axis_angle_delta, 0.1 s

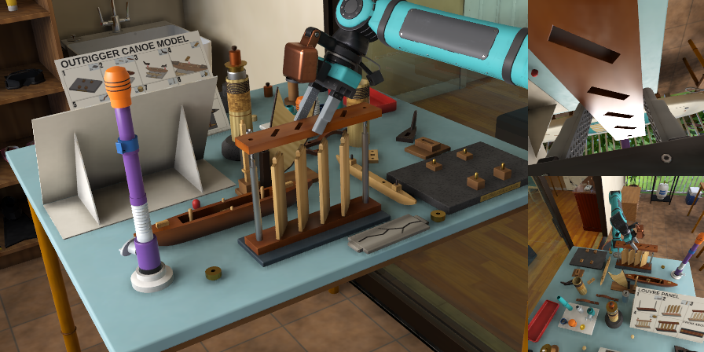R 487 438 245, -19 54 -82, -95 -33 0, 56. Camera -693 697 724, 89 -12 -44, -17 -98 -7

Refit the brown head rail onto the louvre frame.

position: 0.1 0.0 -0.3; gripper: 4.6
